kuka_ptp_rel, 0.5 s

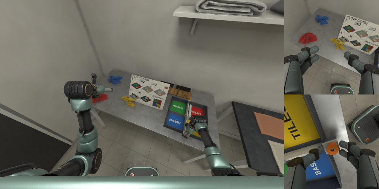R joints 2 19 79 19 -81 -146, 417 -373 878, 0 0 -100, -79 61 0, 35, tips 0 -27 146, 12 25 146, -12 26 146. L joints 16 0 132 0 -104 90, 545 238 1271, 69 0 -72, 0 -100 0, 59, tips 0 39 146, 12 -38 147, -12 -38 147. Torso joints 941. Base. Head 0 49. Camera 132 -1 1700, 66 0 -75, 0 -100 0

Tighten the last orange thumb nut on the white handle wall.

R: PTP_REL {A1 0.07, A2 -0.17, A3 0.05, A4 -0.39, A5 -0.21, A6 -16.84}
L: PTP_REL {A1 0.01, A2 -0.05, A3 -0.01, A4 -0.05, A5 0.00, A6 -0.04}
L: GRIP(60.1)
